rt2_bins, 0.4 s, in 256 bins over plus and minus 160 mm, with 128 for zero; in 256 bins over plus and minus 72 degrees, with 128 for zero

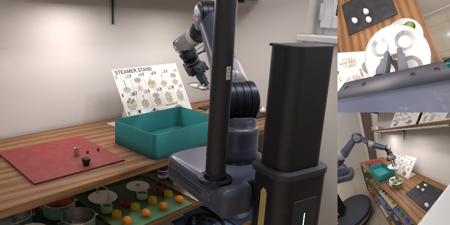R 656 -296 218, 9 -61 -79, -99 -14 0, 17. Base. Camera -816 731 543, 84 -48 -26, -49 -87 3

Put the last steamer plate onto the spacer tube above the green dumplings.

0 130 73 124 128 128 125 254 128 128 128
